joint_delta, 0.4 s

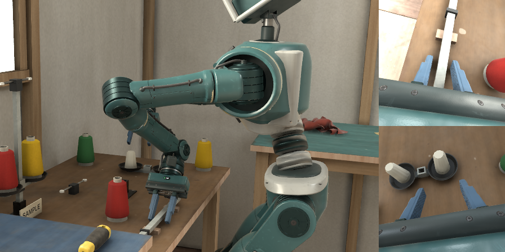R joints 50 48 -50 68 -72 84 -87, 510 -261 88, -6 70 -71, 100 9 0, 66. L joints 85 25 -136 125 69 -97 -161, 253 263 18, 0 69 -73, 100 0 0, 36. Torso joints 354. Base. Camera -166 1551 550, 25 -95 -20, -96 -27 4

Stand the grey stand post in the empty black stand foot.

L500498499500498499498464
